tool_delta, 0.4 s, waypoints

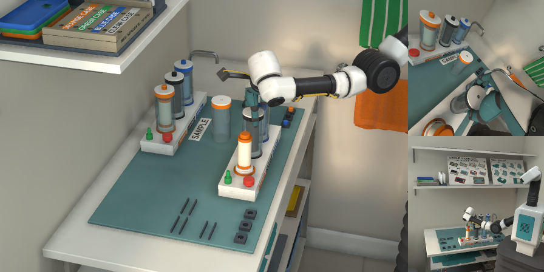R 126 905 1620, 0 100 0, -1 0 100, 51, tips 11 13 124, 25 78 126, 6 80 126, -10 43 56, -22 42 51. Base. Camera 1889, 0 51 86, 100 1 0

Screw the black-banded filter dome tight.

R500500500500500471523t503488500i499512500m500512500r501498503l500499503 B500500500
